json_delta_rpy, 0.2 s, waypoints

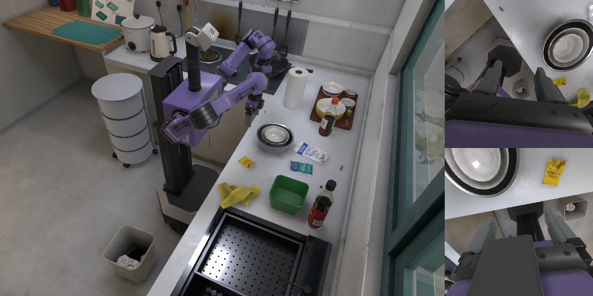R 359 7 978, 0 0 -100, -1 -100 0, 92. L 329 201 1052, 1 0 -100, 71 -70 1, 60. Base. Camera 688 -1099 1899, -29 65 -70, 91 42 2

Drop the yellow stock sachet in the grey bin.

{"right": {"position": {"x": 9.1, "y": -32.2, "z": -34.7}, "rotation": {"roll": 0.0, "pitch": 0.0, "yaw": -5.4}, "grip": 0.93}, "left": {"position": {"x": 0.6, "y": -0.2, "z": 0.6}, "rotation": {"roll": 0.0, "pitch": 0.4, "yaw": 0.0}}, "base": {"forward": 0.0, "left": 0.0, "turn_left": 0.1}}
